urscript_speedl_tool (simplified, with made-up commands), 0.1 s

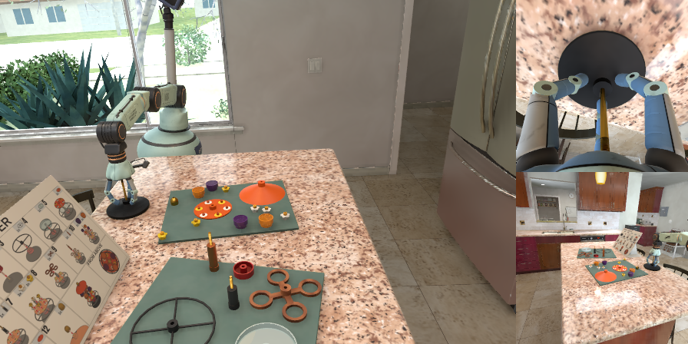R -511 634 1199, 0 100 -2, -8 -2 -100, 46, tips 0 -32 147, 27 15 146, -27 15 146. Base. Camera 1590, -3 42 91, 100 6 0

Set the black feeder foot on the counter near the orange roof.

speedl(in_tool([0.000, 0.000, 0.011, 0.00, 0.00, 0.00]), a=5)
rq_move(210)
set_thumb([0.000, 0.061, 0.000])
set_index([-0.052, -0.030, 0.000])
set_middle([0.052, -0.030, 0.000])
set_base([0.000, 0.000, 0.00])
